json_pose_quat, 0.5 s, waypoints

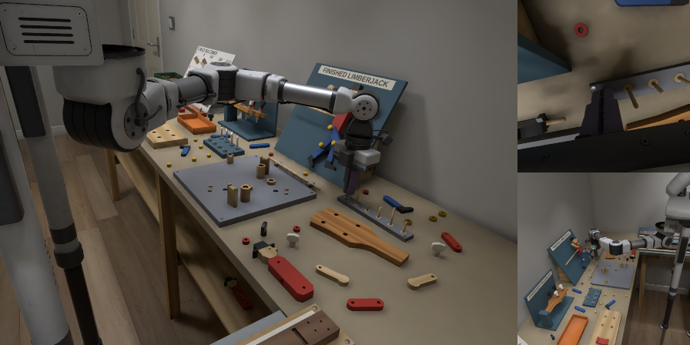R 793 0 37, 0 -1 -100, 12 -99 1, 3. Base. Camera 222 -591 440, 41 81 -43, 90 -43 5
{"arm": {"position": [0.793, 0.000, 0.037], "rotation": [0.003, 0.998, 0.062, -0.001], "gripper": 0.003}, "base": [0.000, 0.000, 0.000]}

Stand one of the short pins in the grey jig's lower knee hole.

{"arm": {"position": [0.753, 0.020, 0.123], "rotation": [0.003, 0.998, 0.062, 0.000], "gripper": 0.000}}
